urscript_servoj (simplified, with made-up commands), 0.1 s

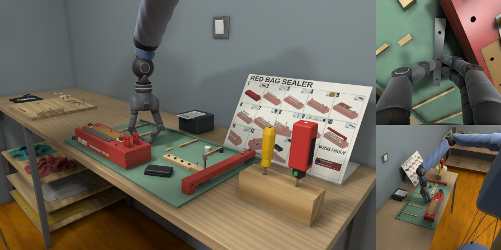R joints 80 17 -114 92 -67 -10 9, 689 -15 39, -3 -5 -100, -91 41 1, 12, tips 0 -18 176, 15 17 178, -15 16 178. Torso joints 899. Camera 261 -917 406, 54 79 -30, 82 -57 0
servoj([1.3884, 0.2953, -1.9818, 1.5987, -1.1725, -0.1734, 0.1599])
rq_move(235)
set_thumb([0.000, -0.018, 0.176])
set_index([0.015, 0.017, 0.178])
set_middle([-0.015, 0.016, 0.178])
set_torso([0.899])

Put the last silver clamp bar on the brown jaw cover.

servoj([1.3822, 0.2961, -1.9838, 1.5958, -1.1662, -0.1801, 0.1552])
